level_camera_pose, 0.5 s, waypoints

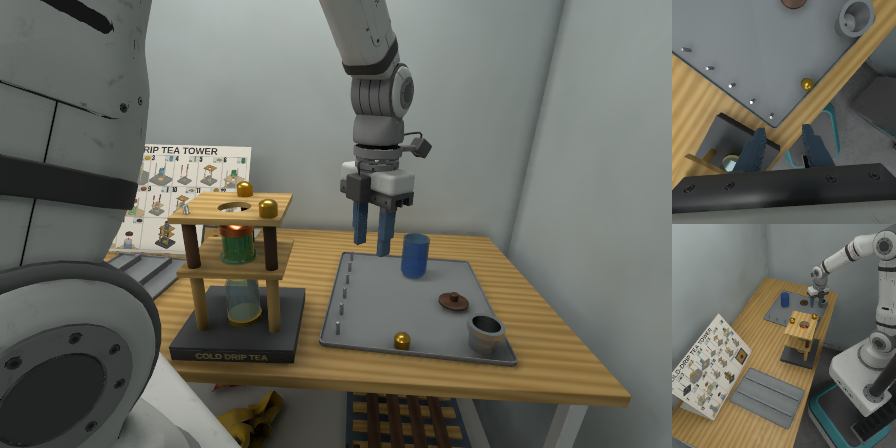R 61 224 494, -1 100 0, 61 1 -79, 43. Base. Camera 414, 1 37 93, 100 -2 0
R515556374499600500561501421043 B500500500

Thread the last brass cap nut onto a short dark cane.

R529581368500600500595500469043
